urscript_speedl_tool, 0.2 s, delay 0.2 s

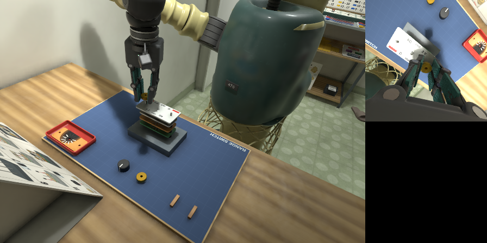R -68 338 499, 0 100 0, -99 0 15, 22. Camera 1291, 6 65 76, 100 -10 0

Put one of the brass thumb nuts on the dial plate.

speedl(in_tool([0.002, 0.002, 0.033, 0.00, 0.00, 0.00]), a=5)
rq_move(254)
